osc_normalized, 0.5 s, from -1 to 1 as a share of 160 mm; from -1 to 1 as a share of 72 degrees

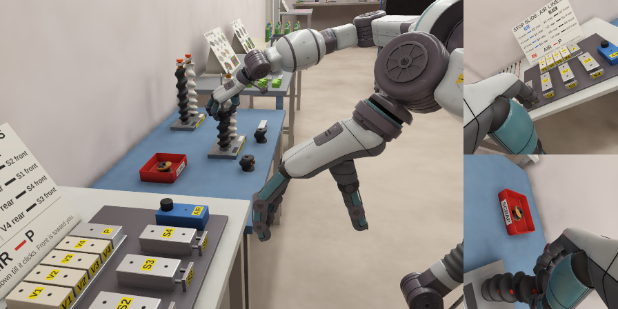R 708 -671 177, 16 -49 -86, 95 32 -1, 37, tips 21 28 153, 34 82 154, 9 89 154. L 543 345 329, 0 0 -100, -100 0 0, 119, tips 22 14 152, 30 -130 154, 6 -130 154. Base. Camera 650 850 664, 2 -92 -40, -100 0 -4

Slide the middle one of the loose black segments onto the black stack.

[-0.001, 0.001, -0.058, 0.000, 0.000, 0.000, 0.36, -0.006, -0.084, 0.017, 0.007, 0.050, 0.011, 0.000, 0.063, 0.018, 0.000, 0.000, 0.000, 0.000, 0.000, 0.000, -1.00, 0.000, 0.000, 0.000, 0.000, 0.000, 0.000, 0.000, 0.000, 0.000, 0.000, 0.000, 0.000]
